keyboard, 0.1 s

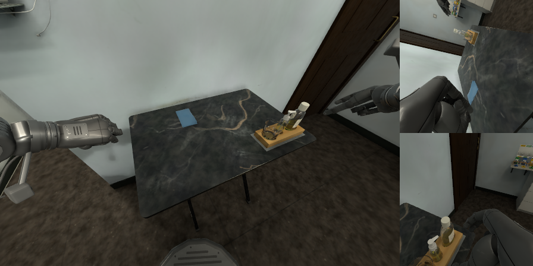R 449 256 365, -29 83 47, 85 0 53, 68, tips 15 5 124, 24 88 126, 6 88 125, -10 41 65, -22 40 59. L -265 317 271, -7 82 57, -95 13 -30, 0, tips 21 -44 80, 17 -48 125, 6 -44 74, -10 -40 66, -22 -39 60. Base. Head -3 37. Camera 510, 1 72 69, 100 -1 0

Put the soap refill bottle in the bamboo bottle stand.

-
